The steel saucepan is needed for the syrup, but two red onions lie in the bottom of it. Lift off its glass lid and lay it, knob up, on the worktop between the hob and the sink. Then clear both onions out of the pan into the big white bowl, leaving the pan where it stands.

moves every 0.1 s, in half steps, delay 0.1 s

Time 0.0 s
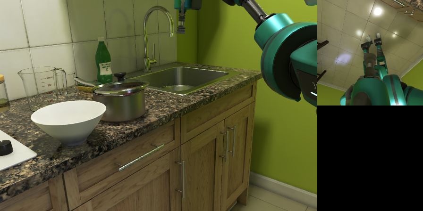C519 R511507411492599493509507599040e554477470

hold
R492502509501502509500
R481506524503504523500
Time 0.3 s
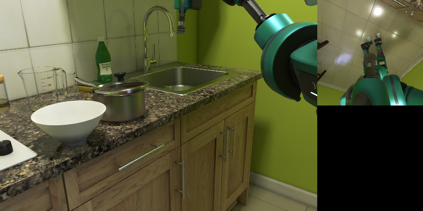C519 R510507411491599494509507599040e554477470

R474510535506506531500
R470512539507506534500
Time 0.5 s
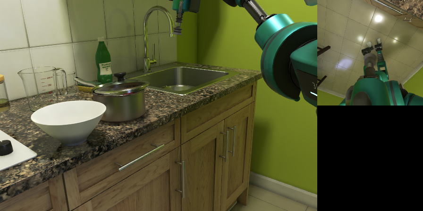C519 R508508414481598495510507599040e556478472

R463514545507506535500
R458516552507508535500
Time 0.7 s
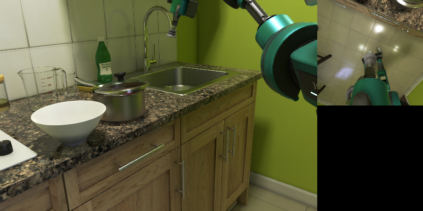C519 R503510420465594499512505599040e560481476

R452518560505510533500
R444520570504510530500
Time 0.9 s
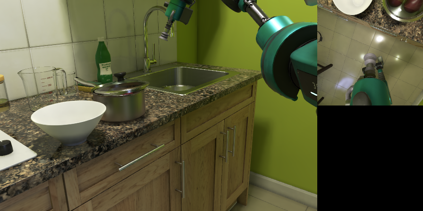C519 R500511425456590502514505599040e561482478

R437522575503510523500e504544530
R436524579501512513500
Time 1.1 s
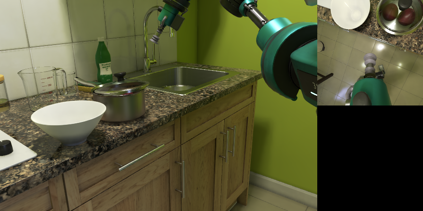C519 R493513432447585504517506598040e563486481

R436524579497512501500
R437524580496510489500
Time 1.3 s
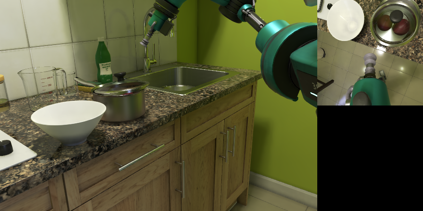C519 R486516441444583507521507597040e563491484

R439522576494508478500
R445520568491508470500
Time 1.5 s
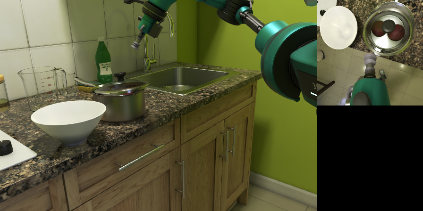C519 R479519450450586507525507597040e561493484

R453518558490506467500
R458516552490506467500
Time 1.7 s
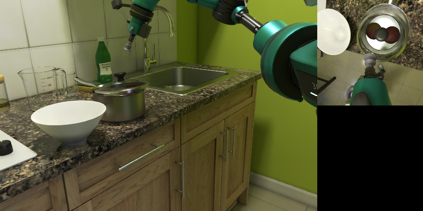C519 R473521457461592505529507595040e556492482

R463514545490504467500
R468512539490504467500
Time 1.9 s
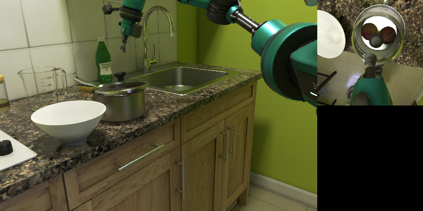C519 R469523463473596501531507595040e550492479

R478508525494504478500
R491502511497502492500
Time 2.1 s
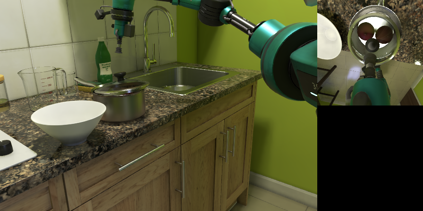C519 R466524466485599498533507594040e543492474

hold
hold
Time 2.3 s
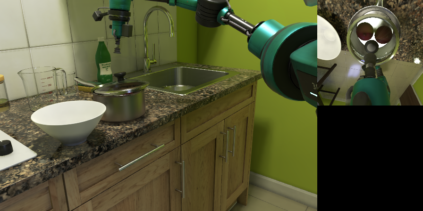C519 R465524467487599497534507594040e540493472

R500504500501500498460
R501522498498500488500
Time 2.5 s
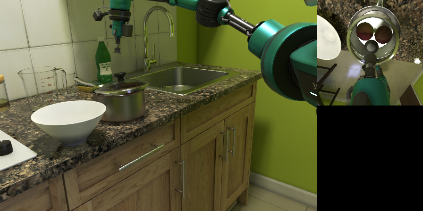C519 R465524467487599497534507594040e540493472

R502542496494500478500
R502554494490500472500
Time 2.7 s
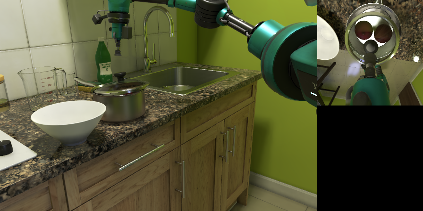C519 R465527467493600496534506594000e539494471

R504556495490500472500
R504548495495500481500
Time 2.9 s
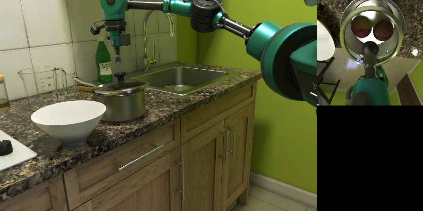C519 R466533466504600492535506594000e535497469

R503536497498500490500
R501520498
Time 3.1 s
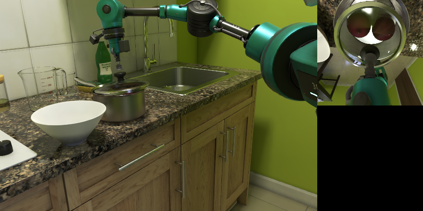C519 R466538466510599491535505594000e532499468

hold
hold
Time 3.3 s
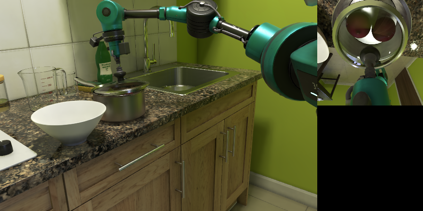C519 R466539466510599490535506593000e531500468

hold
R505478504502504501500
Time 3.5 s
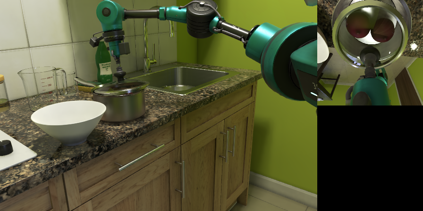C519 R466539466510599490535506593000e531500468

R512454512502508501500
R530448531503512503500e532480522
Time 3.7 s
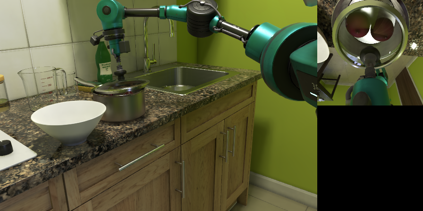C519 R467536466510599491537505593000e532500468

R549462549505514504500e551486544
R562480564505516504500
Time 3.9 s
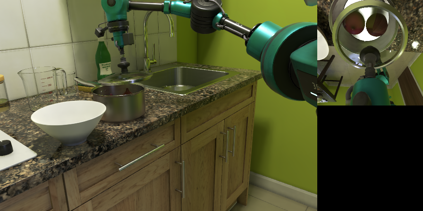C519 R471531470508599492541504591000e535497470

R567492568504516502500
R567496568504516502500
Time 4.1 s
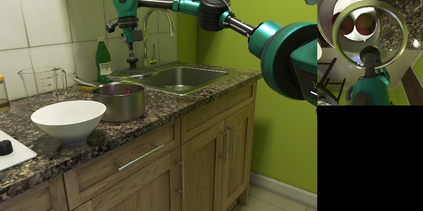C519 R480530480506600493548503588000e546497479

R567500568506518502500
R567506568506516502500
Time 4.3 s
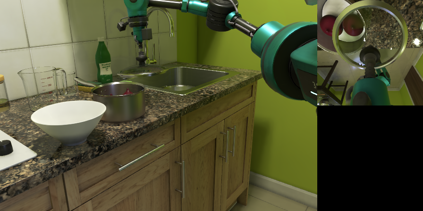C519 R487530487504600495554502584000e554498484

R564514564505516504500
R553534553505516504500
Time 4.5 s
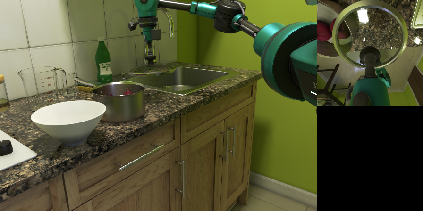C519 R492531493503600496557501582000e557500486

R539556541504516502500
R521566522504514502500
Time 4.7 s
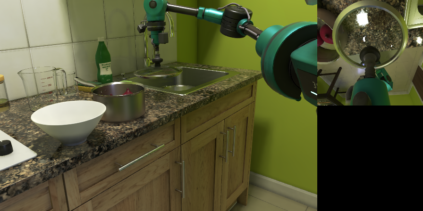C519 R498536498501600498562501578000e564504491

R509564508504512502500
R504538502
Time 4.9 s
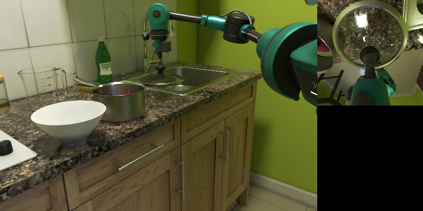C519 R499543500500600499566500575000e567510493

R502510501
hold
